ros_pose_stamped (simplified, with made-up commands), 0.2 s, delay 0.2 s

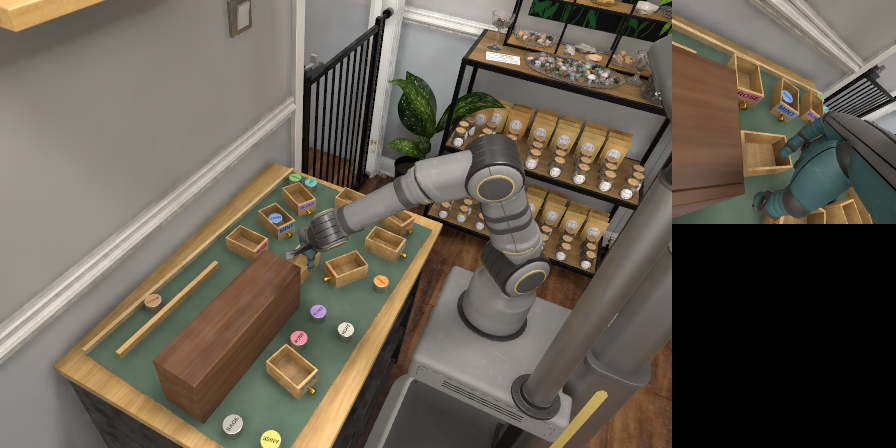R 476 77 120, 0 0 -100, 69 -73 0, 28, tips 12 11 105, 13 67 106, 6 37 62. Base. Camera 119 760 939, 29 -68 -68, -89 -45 7
pose: {position: {x: 0.4758, y: 0.0770, z: 0.1203}, orientation: {x: -0.929, y: -0.371, z: -0.002, w: 0.001}}
gripper: {position: 0.0278}
thumb: {thumb_x: 0.0122, thumb_y: 0.0113, thumb_z: 0.1045}
index: {index_x: 0.0126, index_y: 0.0665, index_z: 0.1055}
middle: {middle_x: 0.0056, middle_y: 0.0370, middle_z: 0.0620}
base: {forward: 0.0000, left: 0.0000, turn_left: 0.000}

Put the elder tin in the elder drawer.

pose: {position: {x: 0.4141, y: 0.1304, z: 0.0763}, orientation: {x: -0.923, y: -0.385, z: -0.001, w: 0.001}}
gripper: {position: 0.0280}
thumb: {thumb_x: 0.0123, thumb_y: 0.0111, thumb_z: 0.1045}
index: {index_x: 0.0127, index_y: 0.0667, index_z: 0.1056}
middle: {middle_x: 0.0057, middle_y: 0.0369, middle_z: 0.0612}
base: {forward: 0.0001, left: 0.0001, turn_left: 0.000}
